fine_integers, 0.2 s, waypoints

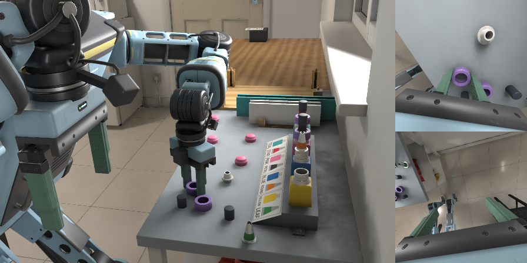R 340 -314 271, 0 0 -100, 0 -100 0, 110. L 367 101 16, -1 -1 -100, 81 -59 0, 39. Base. Camera 581 -666 515, -23 88 -41, 97 23 -5
34042,-31407,27062,-31413,25,2,11000,36720,10057,1575,27934,14230,-144,3940,0,0,0

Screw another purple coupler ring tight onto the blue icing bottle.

34027,-31387,27057,-31413,24,2,11000,36788,10040,2270,27839,14412,-142,3442,2,-2,0
